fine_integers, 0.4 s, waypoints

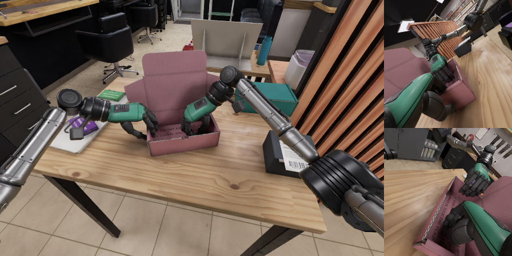R 559 -72 15, -1 -1 -100, -10 100 -1, 0, tips 15 42 121, 20 54 123, 4 57 123, -12 61 121, -28 63 109. L 546 78 45, 6 -39 -92, -14 91 -39, 11, tips 15 -28 124, 21 -55 126, 4 -55 126, -13 -57 122, -28 -63 109. Base. Head -6 34. Camera 161 -9 434, 72 -9 -69, -10 -99 2
55896,-7153,1495,1535,-31311,104,0,1480,4152,12136,2043,5359,12277,442,5702,12311,-1245,6085,12130,-2768,6325,10905,54632,7816,4460,-2312,30394,-6235,1136,1518,-2838,12393,2083,-5474,12611,424,-5475,12606,-1281,-5651,12235,-2798,-6296,10890,0,0,0,-1060,5930

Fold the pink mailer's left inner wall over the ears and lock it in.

55846,-7409,-92,1519,-31201,246,737,1494,3697,12325,2064,5820,12442,432,5945,12464,-1247,6079,12132,-2776,6318,10907,54844,7880,4273,-2357,30422,-6227,0,1933,-6296,10970,2011,-3704,11744,423,-4519,12060,-1183,-5206,12013,-2765,-6178,10951,-2,2,-1,-1056,5931
